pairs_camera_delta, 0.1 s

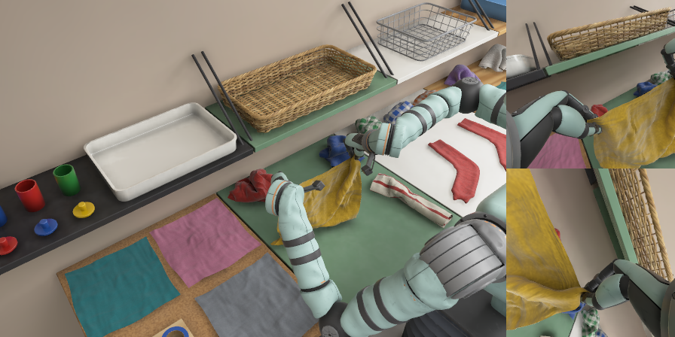R 284 -36 1249, 17 47 87, -65 -61 46, 0, tips 12 32 105, 16 41 105, 3 37 105. L 98 59 1152, 39 37 84, 51 67 -54, 0, tips 12 -33 105, 21 -38 104, 3 -38 105. Base. Camera 1028, -4 -76 -65

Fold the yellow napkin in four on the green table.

R: position x=+13 y=+24 z=-2 rotation rx=-0.7 ry=+0.6 rz=-0.7 grip=+1 thumb thumb_x=+2 thumb_y=+16 thumb_z=-6 index index_x=+0 index_y=-10 index_z=-4 middle middle_x=+1 middle_y=-3 middle_z=-2 | L: position x=+14 y=+23 z=-2 rotation rx=-1.1 ry=+0.1 rz=+0.0 thumb thumb_x=+2 thumb_y=-18 thumb_z=-7 index index_x=-4 index_y=+8 index_z=-4 middle middle_x=+0 middle_y=+4 middle_z=-2 | base forward=+0 left=+0 turn_left=+0.0
